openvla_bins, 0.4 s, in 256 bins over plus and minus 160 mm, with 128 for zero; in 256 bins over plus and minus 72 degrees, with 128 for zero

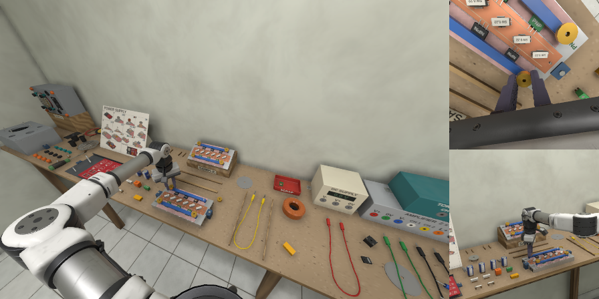R -263 180 736, -1 80 59, -86 30 -41, 22. Base. Camera 637, 0 -81 -59

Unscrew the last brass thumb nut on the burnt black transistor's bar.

128 128 128 128 63 81 0 128 128 128
